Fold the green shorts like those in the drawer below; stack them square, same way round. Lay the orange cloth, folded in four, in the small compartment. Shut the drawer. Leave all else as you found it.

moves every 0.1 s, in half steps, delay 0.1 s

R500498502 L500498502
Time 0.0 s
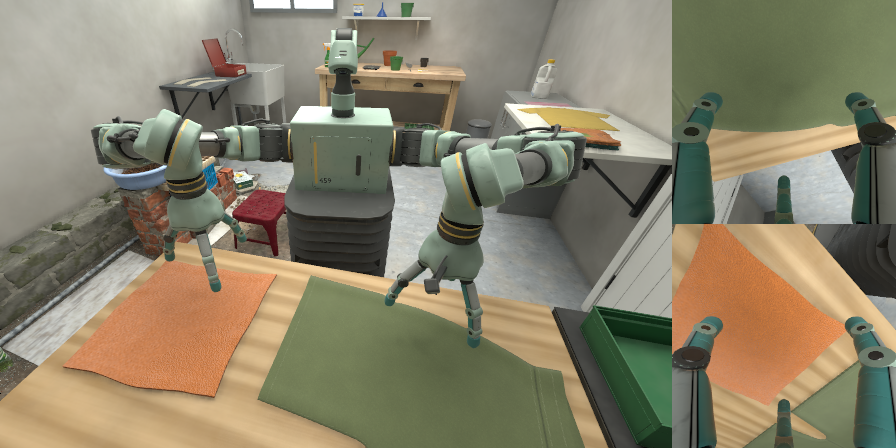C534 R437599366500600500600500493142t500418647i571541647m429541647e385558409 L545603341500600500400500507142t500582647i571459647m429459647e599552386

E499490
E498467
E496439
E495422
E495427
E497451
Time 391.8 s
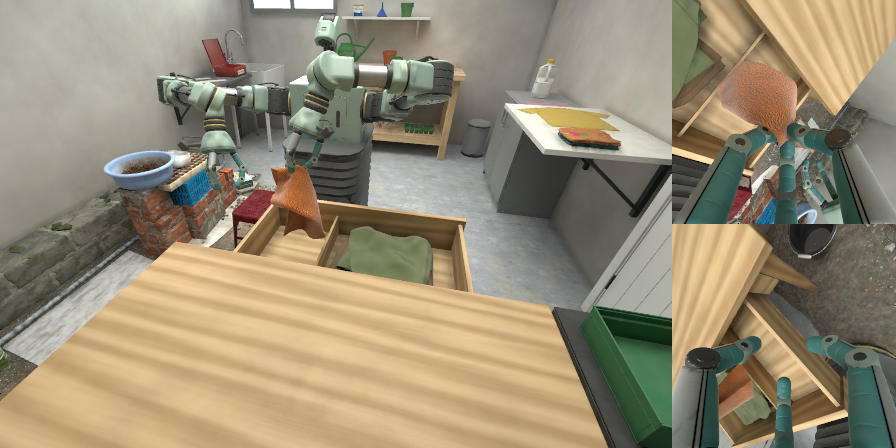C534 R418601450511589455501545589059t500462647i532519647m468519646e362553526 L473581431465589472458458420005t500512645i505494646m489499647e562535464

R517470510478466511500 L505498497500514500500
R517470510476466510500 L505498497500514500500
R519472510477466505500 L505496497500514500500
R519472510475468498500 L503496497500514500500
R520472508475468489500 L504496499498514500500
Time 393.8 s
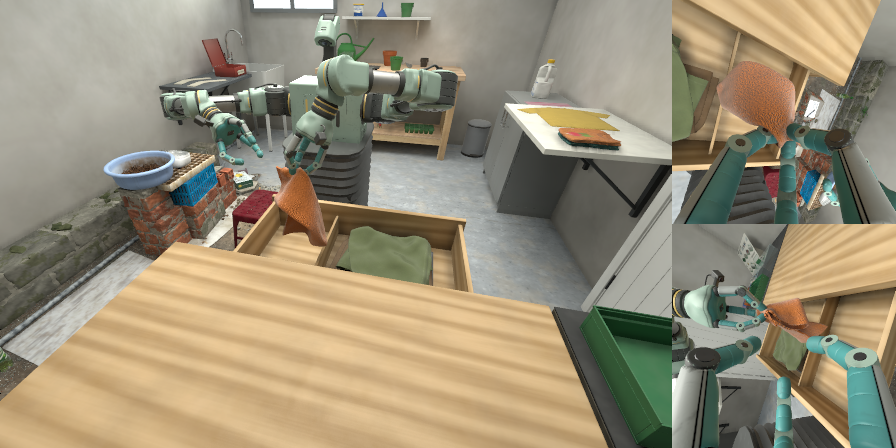C534 R440578453572537442471593523059t500462647i532519647m468519646e353569540 L475581428457589487432458440005t500512645i504493646m488499647e565539463

hold
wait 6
R504496501503500497500t500504500i497498500m502499500
R506496501507502494500t500512500i490494500m510494500
R512498497510504491500t500512500i490494500
R513498495514508491500t500506500i495497500m509495500
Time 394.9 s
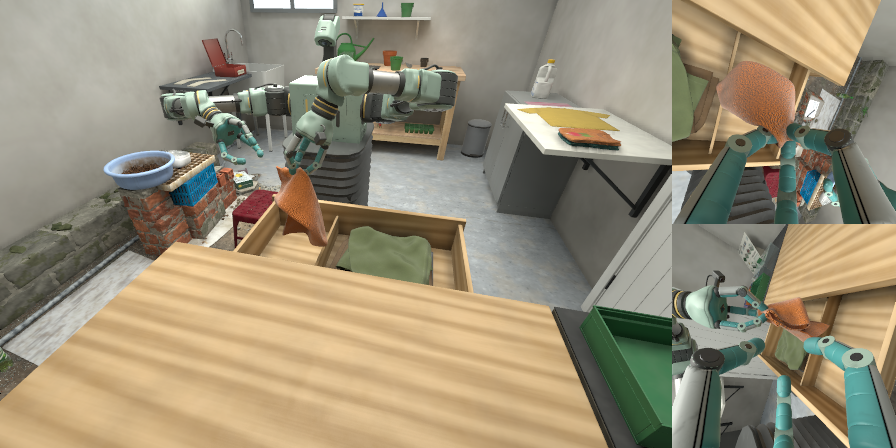C534 R441578453573537443474593526042t500472647i526515647m474515647e354569540 L475581428457589487432458440005t500512645i504493646m488499647e565539463

R518498490516508488500t500503500i496498500
R520498487519510485500t500505498i495497498m504498498
R525500484519510485500t500501500i498499500m501500500
R527502483519510485500
R529502483519510485500
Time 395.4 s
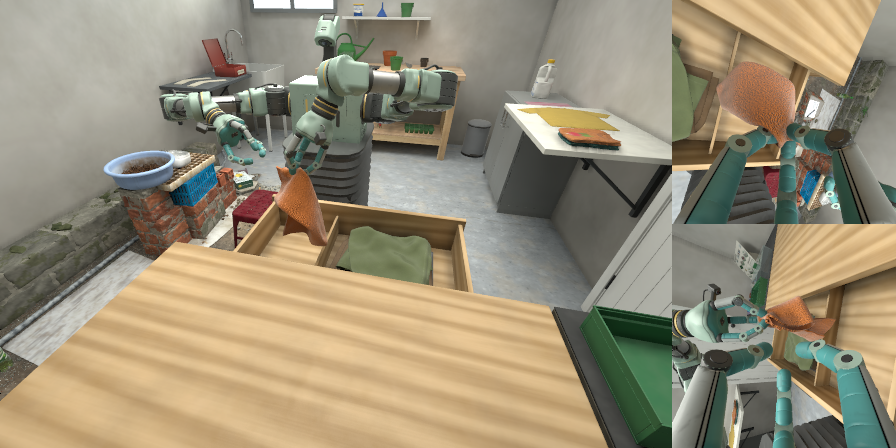C534 R445578449573538443485590540033t500476647i521512646m479513646e356569535 L475581428457589487432458440005t500512645i504493646m488499647e565539463

R530502481519510485500
R532502480519510485500
R536502477519510485500
R536502477519510485500
R537504475517510486500
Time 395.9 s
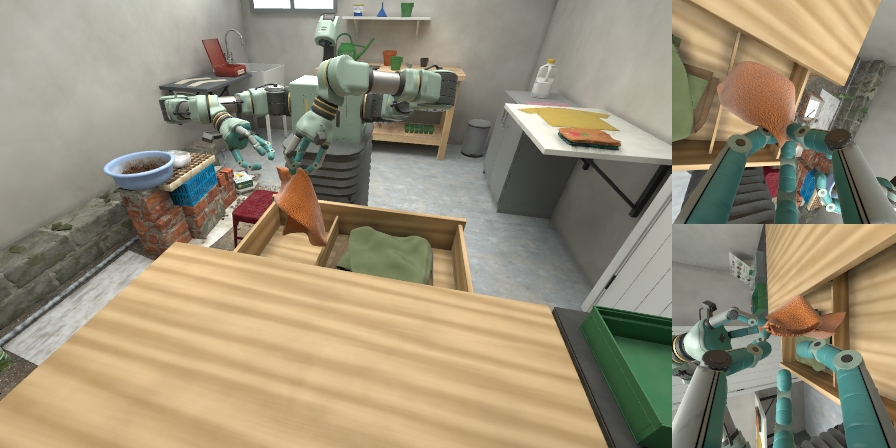C534 R451580444573538443499584554034t500475647i522513647m479513646e359569527 L475581428457589487432458440005t500512645i504493646m488499647e565539463

R539506474514508489500e527498457
R541510472510506491500e525498459
R543514472
R543518472
R537516475
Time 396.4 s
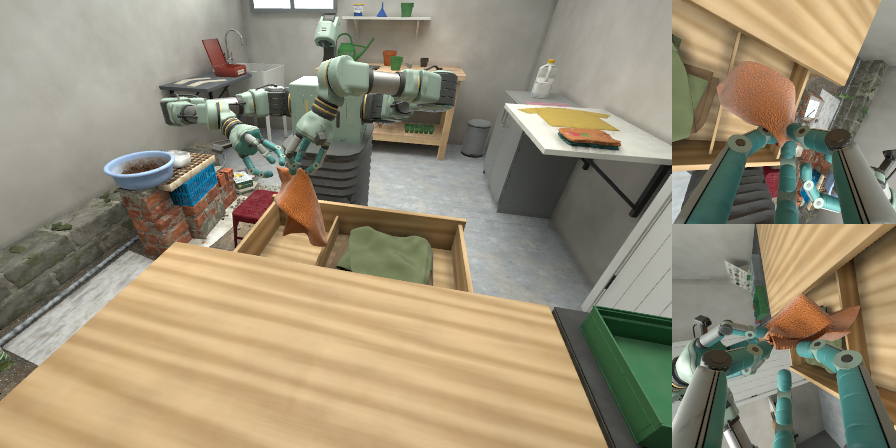C534 R460582438573537443506580560034t500475647i522513647m479513646e365569519 L475581428457589487432459440005t500512645i504493646m488499647e564540463

R530514481
R518506490
R509502496 L501496504
hold
hold
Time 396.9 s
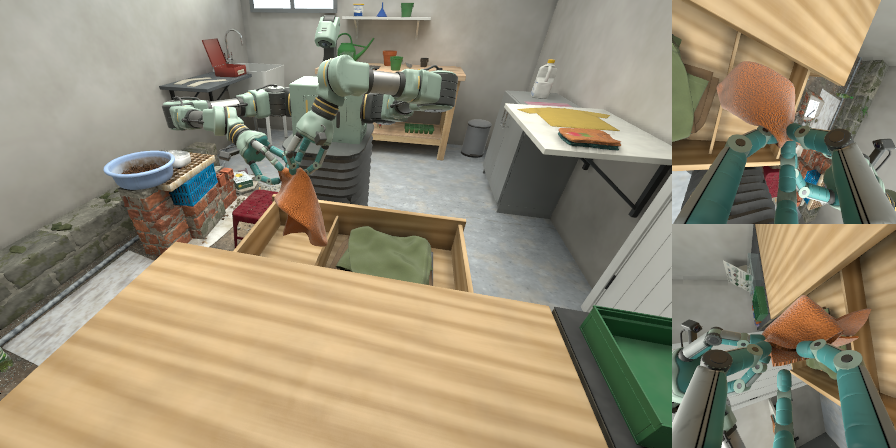C534 R463585435573537443506580560034t500475647i522513647m479513646e368570515 L475581428457589487432458440005t500512645i504493646m488499647e564539463

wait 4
Rt500504500i497498500m502498500
Rt500506500i496497500m504497500
Ri495497500
Rt500506500i495497500m504498500
Rt500506500i495498500m504498500
Rt500506500i495498500m504498500
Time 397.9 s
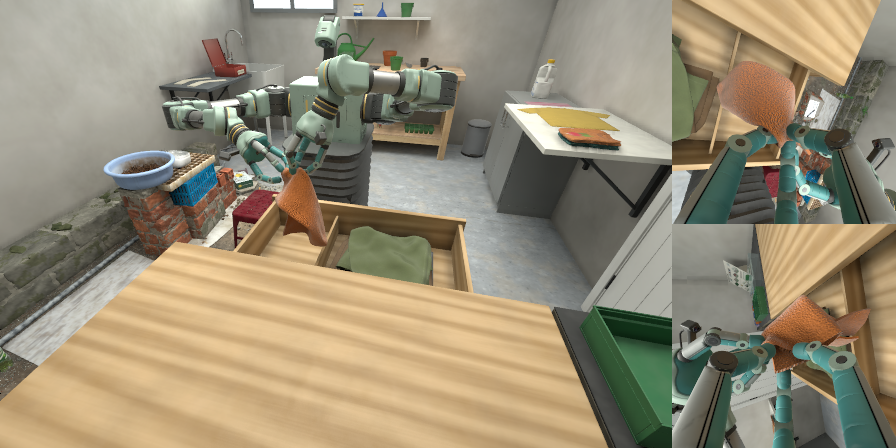C534 R463585435573537443506580560022t500482647i516509647m483510646e368570515 L475581428457589487432458440005t500512645i504493646m488499647e564539463

Rt500506500i495497500m504498500
Rt500506500i495497500m504497500
Rt500506500i495497500m504497500
Rt500506500i495497500m504497500
Rt500506500i495497500m505498500
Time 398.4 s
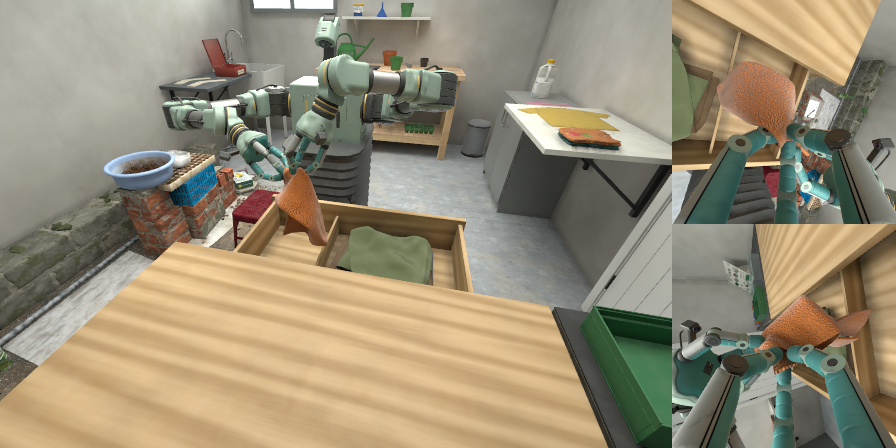C534 R463585435573537443506580560006t500491647i510506647m488507647e368570515 L475581428457589487432458440005t500512645i504493646m488499647e564539463

Rt500507499i495497499m505497499
Rt500508499i494497499m506496499
Rt500504498i494496499m502498499
Ri493496499
Rt500511495i490494494m510492494
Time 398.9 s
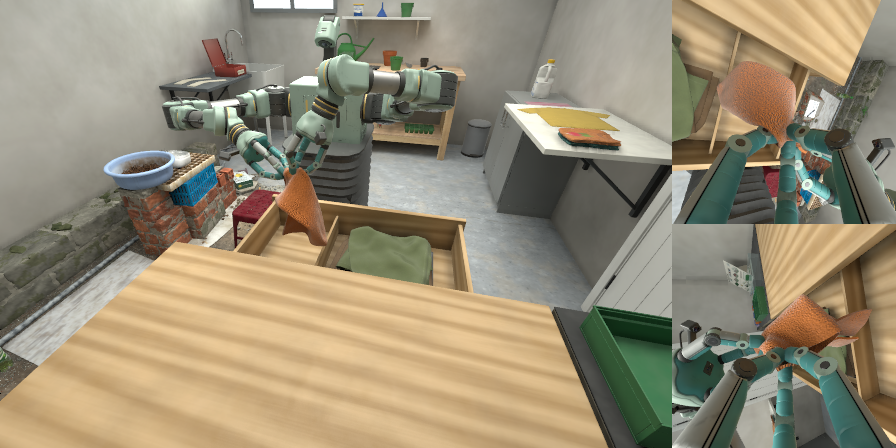C534 R463585435573537443506580560002t500494649i506504649m489508649e368570515 L475581428457589487432458440005t500512645i504493646m488499647e564539463

Rt500523487i476486481m526484482
Rt500533477i465480465m538477467
Rt500535472i462477458m540475460
hold
Rt500534473
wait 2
Lt500475483i470522468m538516467
L502496501t500489493i486513485m522507484
Lt500508500i509500498m499493497
L503494503t500516502i520493501m488487500
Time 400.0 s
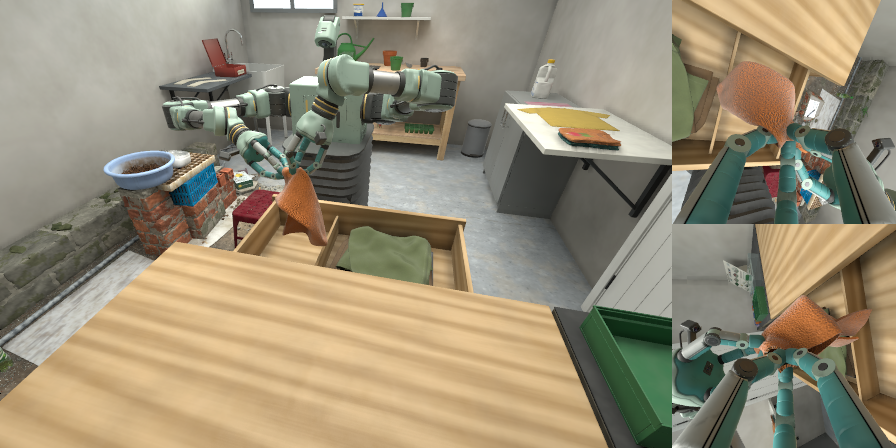C534 R463585435573537443506580560000t500496648i505504648m490508648e368570515 L475580428457589487432458440008t500513644i505492645m487498646e564539463

L503494503t500517502i522493501m487486500
L503492503t500513502i520493502m487489502
L505492503t500504501i507497501m495496501
L505490503t500499500i500499500m499500500
L507488504i497501500
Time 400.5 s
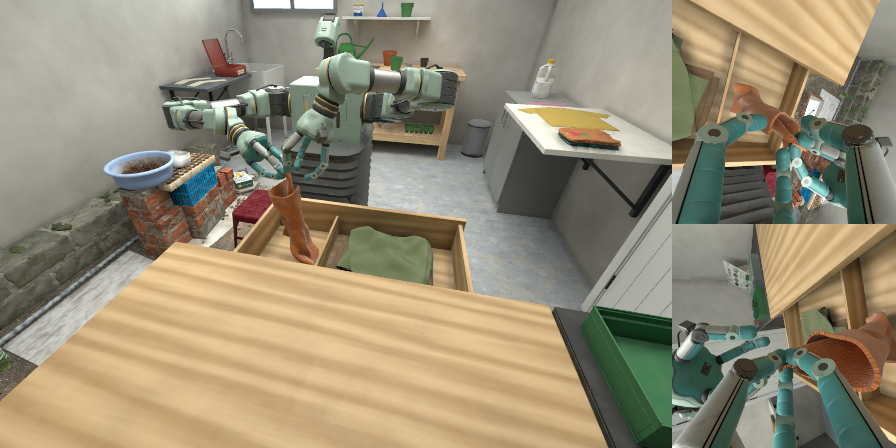C534 R463585435573538443506580560000t500496648i505505648m490508648e368570515 L476579428457589487432458440044t500530647i527485647m475485647e565539464

L507484504
L510478506
L512472506
L514468507
L516468507
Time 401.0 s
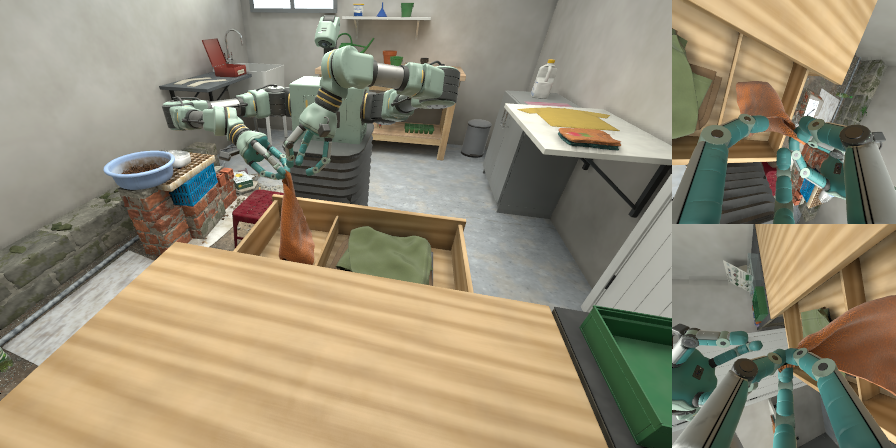C534 R463585435573537443506580560000t500496648i505505648m490508648e368570515 L478575429457589487432458440041t500528646i525486647m475485646e566537465

L512476506
hold
hold
hold
hold
